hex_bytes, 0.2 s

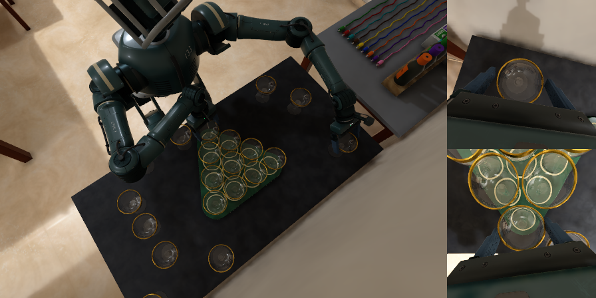R -56 924 402, 18 97 -18, -69 0 -73, 87. L 497 939 358, 35 82 -46, -80 0 -60, 104. Base. Camera 1044, 1 94 33, 100 -1 0

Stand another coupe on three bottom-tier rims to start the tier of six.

7ED80683D8008008004117F57FE8177FD80C7FF3C6800800800
